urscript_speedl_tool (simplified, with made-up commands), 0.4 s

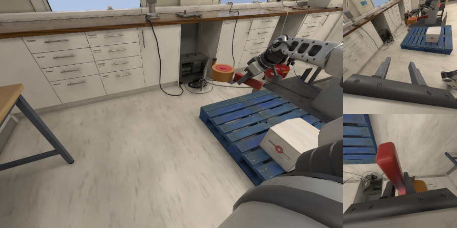R 337 340 626, -30 87 40, -79 0 -61, 22. L -354 158 195, 52 42 75, 59 45 -67, 50. Base. Head -34 41. Camera 427, 0 66 75, 100 0 0

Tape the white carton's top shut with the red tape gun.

right: speedl(in_tool([-0.002, 0.001, 0.001, 0.00, 0.00, 0.00]), a=5)
right: rq_move(255)
left: speedl(in_tool([0.000, 0.000, -0.001, 0.00, 0.00, 0.00]), a=5)
left: rq_move(140)
set_base([0.033, 0.004, 0.470])
set_head([0.00, 0.00])
